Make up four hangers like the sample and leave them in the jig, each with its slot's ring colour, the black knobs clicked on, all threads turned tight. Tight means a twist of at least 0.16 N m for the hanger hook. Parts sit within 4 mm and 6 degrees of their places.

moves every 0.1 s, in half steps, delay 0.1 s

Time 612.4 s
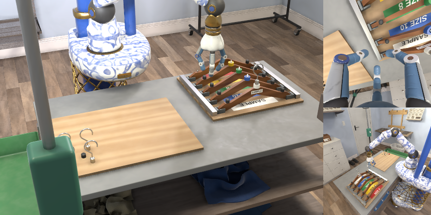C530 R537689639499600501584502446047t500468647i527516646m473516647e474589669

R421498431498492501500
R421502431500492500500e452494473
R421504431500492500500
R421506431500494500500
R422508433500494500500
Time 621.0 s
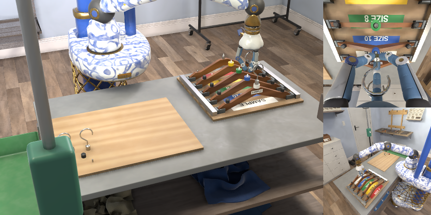C530 R578695653500600500598500482011t500486647i512507646m489506647e501617674

hold
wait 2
R496504501492496499500i492495496m511493494
R493508501485492498500
R494508500489494499500
R499508498
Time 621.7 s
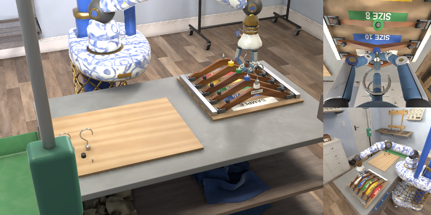C530 R578696653502600493599497485011t500486647i512507646m489506647e500614676

R500510500
R498510501
R497508500
R499506498
hold
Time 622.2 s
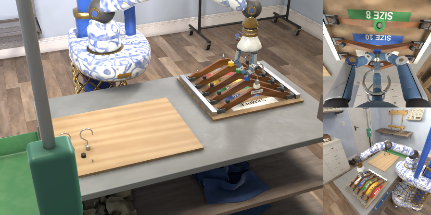C530 R577699653501600493599498486011t500486647i512507646m489506647e501614676

hold
hold
R500502500
R500504500500502500500
R500504500504514499500
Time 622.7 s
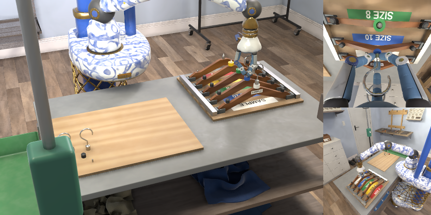C530 R577699653501600493599498485011t500486647i512507646m489506647e501614676

R500500500507526499500
R500500500508530501500
R498502501510536502500
R500502500506560500500t500509495i490496495m508492494
R500502500502586499500
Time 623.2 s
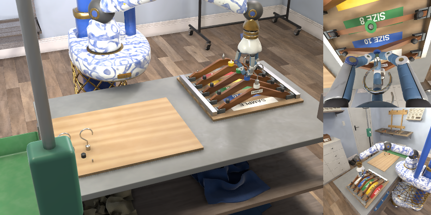C530 R577700653500600499590500457010t500486647i514505646m491506646e501617675

R501500502500596500500
R500500500500598500500
R500500500500600500500
R500500500500600500500e504500507
R500500500500598500500
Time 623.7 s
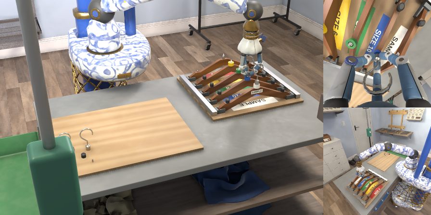C530 R577700653500600499519499402010t500487646i513506646m490506646e503616679

R500500500500598500500i489497495
R500500500500600500500
R500502500500600500500
R500502500500600500500
R500500500501600502500
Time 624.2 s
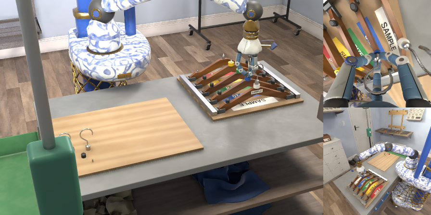C530 R577700653501600500431500428010t500487646i513506646m490505646e504616682

R500500500501598502500
R500502500498596501500
R498502501498584501500
R498502501500568500500
R499502498500538500500
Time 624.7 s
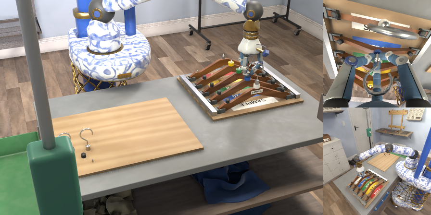C530 R578700653500600500400500507010t500487646i513506646m490505646e505617686

R499500498500512500500
hold
Ri488497494m508494495
Rt500506497i491498496m506496497
Rt500502499i497499499m502498499
